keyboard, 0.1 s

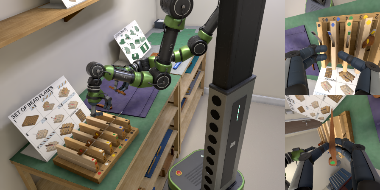R -204 766 1223, -57 56 -60, 40 83 39, 10, tips 0 -15 145, 12 13 146, -12 13 147. L -252 767 1014, 22 96 16, -55 25 -79, 24, tips 0 21 129, 12 -20 130, -12 -20 130. Base. Camera 972, -4 55 83, 100 8 0

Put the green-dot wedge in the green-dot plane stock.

R> a4 r3 s8 k1 e1 j1 x10 L> d10 r7 w18 i5 e1 j2 x1
